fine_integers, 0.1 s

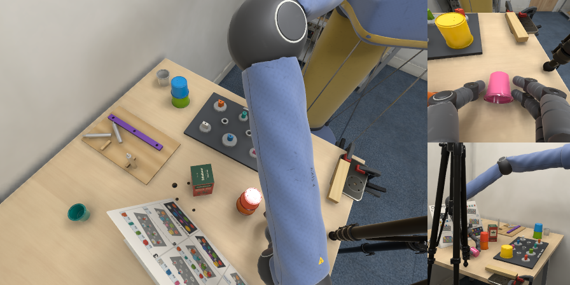R 680 -379 35, -52 45 -73, 65 76 1, 56, tips 0 -40 177, 15 38 178, -15 38 178. Base. Camera 831 -669 783, -49 4 -87, -4 100 7
67992,-37879,3500,-8265,-22739,-3391,5565,0,-3977,17671,1517,3847,17820,-1517,3829,17805,0,0,0

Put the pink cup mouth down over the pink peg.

67972,-37788,3471,-8436,-23170,-3183,5948,0,-4277,17671,1517,4147,17820,-1517,4129,17805,-1,-5,1
